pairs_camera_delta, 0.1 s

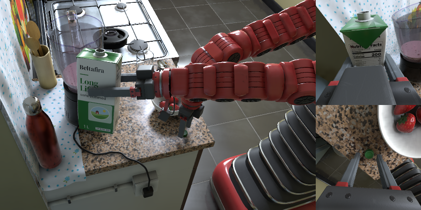R 91 83 1035, -8 67 74, 52 -60 60, 42. L -140 -47 714, -99 1 15, 13 -51 85, 59. Camera 846, 7 -67 -74

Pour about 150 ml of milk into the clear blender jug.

R: position x=-2 y=-25 z=-25 rotation rx=+0.0 ry=-0.6 rz=+0.5 | L: position x=-10 y=-16 z=-8 rotation rx=-4.7 ry=-1.9 rz=-1.5 grip=-10
